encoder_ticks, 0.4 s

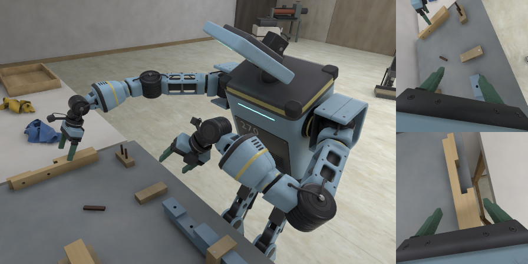R joints 116 41 -108 37 -73 56 -7, 712 -507 85, 42 -1 -91, 1 -100 2, 96. L joints 101 23 -65 110 -110 75 -45, 494 -35 207, 30 -56 -77, -70 41 -58, 80. Torso joints 424. Base. Camera 903 554 742, -56 -66 -50, -77 64 4
3370,2518,817,2474,1212,2683,1968,96,3192,2313,1310,3299,800,2902,1536,80,424,0,0,2048

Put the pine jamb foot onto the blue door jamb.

3369,2516,818,2470,1214,2684,1965,96,3192,2312,1310,3297,801,2902,1535,80,424,22,-14,2050
